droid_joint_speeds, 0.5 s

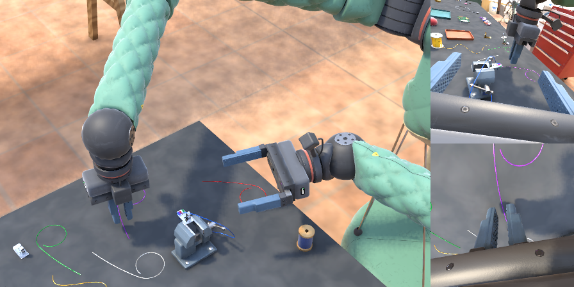R joints 110 44 -114 84 -75 81 -31, 895 -328 838, 0 1 -100, -93 38 0, 14. L joints 96 25 -100 121 3 -62 -83, 746 -167 931, 83 -54 -11, -54 -84 0, 110. Torso joints 442. Camera 1305 327 1724, -52 -51 -68, -70 71 0

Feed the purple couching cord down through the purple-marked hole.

[-0.04, 0.00, 0.00, 0.00, 0.00, -0.02, -0.01, 0.87, 0.00, 0.00, 0.00, 0.00, 0.00, 0.00, 0.00, 0.00, 0.000]
